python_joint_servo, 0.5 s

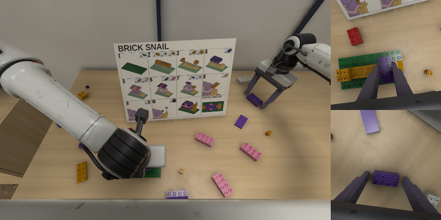R joints 71 45 -75 57 -102 84 -107, 566 -413 20, 0 0 -100, 89 46 0, 86. L joints 94 17 -114 137 -118 80 125, 286 64 52, 26 0 -97, 0 -100 0, 30. Torso joints 323. Base. Head 0 54. Camera 143 0 522, 58 0 -81, 0 -100 0
right.servo_j([1.235, 0.789, -1.307, 0.990, -1.776, 1.465, -1.863])
right.gripper.move(0.086)
left.servo_j([1.642, 0.298, -1.993, 2.395, -2.051, 1.395, 2.176])
left.gripper.move(0.030)
torso.move(0.323)
base.move(0.000, 0.000, 0.000)
head.move(0.000, 0.949)

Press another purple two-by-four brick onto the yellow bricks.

right.servo_j([1.233, 0.788, -1.307, 0.989, -1.776, 1.463, -1.863])
right.gripper.move(0.053)
left.servo_j([1.640, 0.299, -1.994, 2.393, -2.053, 1.393, 2.173])
left.gripper.move(0.000)
